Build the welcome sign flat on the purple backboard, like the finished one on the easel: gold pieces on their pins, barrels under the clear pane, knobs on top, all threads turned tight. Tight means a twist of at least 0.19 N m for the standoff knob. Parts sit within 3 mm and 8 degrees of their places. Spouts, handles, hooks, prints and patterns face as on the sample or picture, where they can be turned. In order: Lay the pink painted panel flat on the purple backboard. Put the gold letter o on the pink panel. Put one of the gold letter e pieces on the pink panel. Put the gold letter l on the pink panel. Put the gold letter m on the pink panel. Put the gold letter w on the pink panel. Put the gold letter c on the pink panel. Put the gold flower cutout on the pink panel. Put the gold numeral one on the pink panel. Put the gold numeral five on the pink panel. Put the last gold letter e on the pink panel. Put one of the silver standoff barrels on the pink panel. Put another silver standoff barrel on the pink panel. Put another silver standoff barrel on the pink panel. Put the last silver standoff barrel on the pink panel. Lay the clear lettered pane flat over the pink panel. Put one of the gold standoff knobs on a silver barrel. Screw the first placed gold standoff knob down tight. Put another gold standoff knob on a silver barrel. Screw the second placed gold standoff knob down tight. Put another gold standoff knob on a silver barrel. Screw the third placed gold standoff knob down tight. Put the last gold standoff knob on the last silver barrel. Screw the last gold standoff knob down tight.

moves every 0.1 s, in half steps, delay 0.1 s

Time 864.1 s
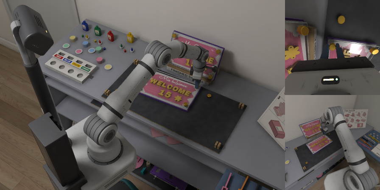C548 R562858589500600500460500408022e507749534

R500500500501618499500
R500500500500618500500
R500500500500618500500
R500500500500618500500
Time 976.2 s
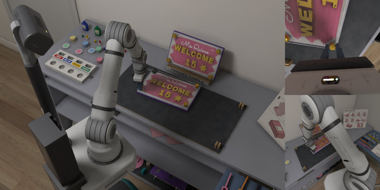C548 R483858588499600500465500406022e467723539

R500500500500618500500
R500500500500618500500
R500500500500618500500
R500500500500620500500
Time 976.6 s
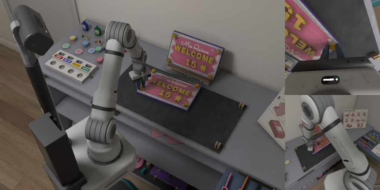C548 R483858588500600501405500469022e467723539

R500500500500620500500
R500500500500618500500
R500500500500618500500
R500500500500620500500
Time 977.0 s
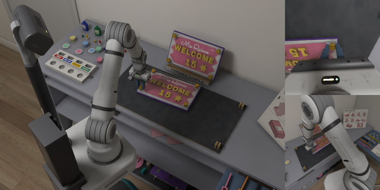C548 R483858588500600501411500545022e466723539

R500500500500620500500
R500500500500618500500
R500500500500618500500
R500500500500620500500
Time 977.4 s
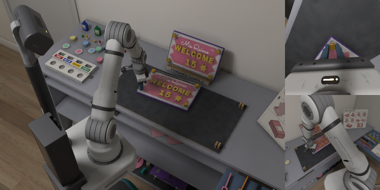C548 R483858588500600501491499600022e466723539

R500500500500620500500
R500500500500618500500
R500500500500618500500
R500500500500620500500
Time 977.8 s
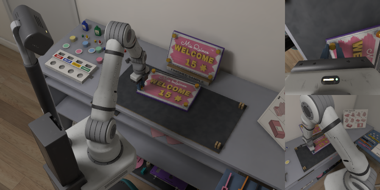C548 R483858588500600500572500569022e466723539

R500500500500620500500
R500500500500610500500
R500500500500568500500
R500500500500524500500
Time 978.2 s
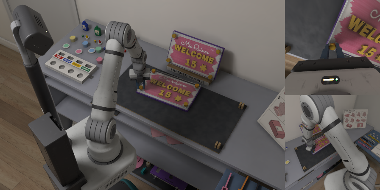C548 R483858588500600500600500494022e466724539

hold
hold
R500500500500450500510
R500502500500402500508
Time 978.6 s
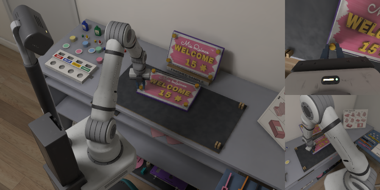C548 R483858588500600500600500494022e466724539

R500502500501384501500
R500500500500382500500
R500498500500382500500
R499498501500382500500
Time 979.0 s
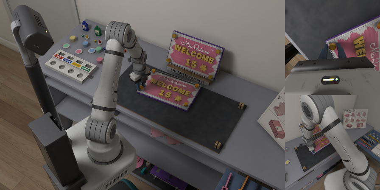C548 R483859588500600500569500573030e466724539

R500500500500382500500
R499500499500382500500
R499500499500382500500
R500500500500382500500
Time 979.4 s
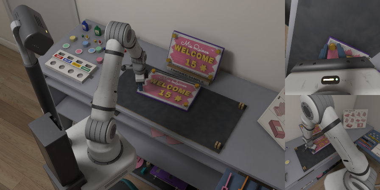C548 R483859588500600501487499599030e466724539

R500500500500382500500
R500500500500382500500
R500500500500382500500
R500500500500382500500
